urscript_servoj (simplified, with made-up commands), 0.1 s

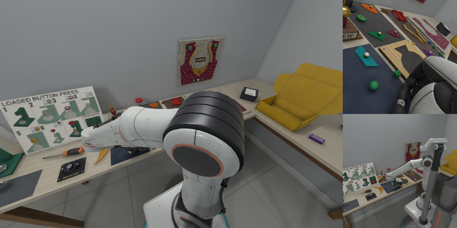R joints -39 0 126 -63 88 103, 430 117 -2, 1 -3 -100, 29 -96 3, 2, tips 24 49 155, 25 83 157, 9 61 106, -14 57 94, -31 55 85. Torso joints 340. Base. Camera 15 119 595, 67 -34 -66, -45 -89 0
servoj([-0.6720, -0.0003, 2.2005, -1.1043, 1.5408, 1.7972])
rq_move(251)
set_thumb([0.024, 0.049, 0.155])
set_index([0.025, 0.083, 0.157])
set_middle([0.009, 0.061, 0.106])
set_ring([-0.014, 0.057, 0.094])
set_little([-0.031, 0.055, 0.085])
set_torso([0.340])
set_base([0.000, 0.000, 0.0000])

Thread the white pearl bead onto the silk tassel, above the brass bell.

servoj([-0.6723, -0.0013, 2.2046, -1.1023, 1.5399, 1.7965])
rq_move(255)
set_thumb([0.026, 0.056, 0.151])
set_index([0.027, 0.077, 0.153])
set_middle([0.009, 0.061, 0.101])
set_ring([-0.014, 0.057, 0.090])
set_little([-0.030, 0.056, 0.081])
